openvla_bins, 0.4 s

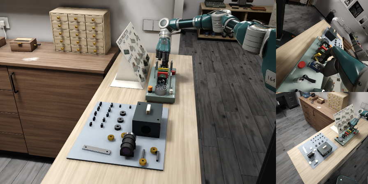R 152 -162 1485, -7 90 43, -11 42 -90, 14, tips 15 32 124, 24 61 125, 6 61 125, -10 41 66, -22 39 60. Base. Camera 695, 2 -87 -49

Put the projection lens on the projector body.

127 118 120 128 130 129 72 128 121 128 128 136 128 128 136 128 128 128 128 128 128 128 128 128 128
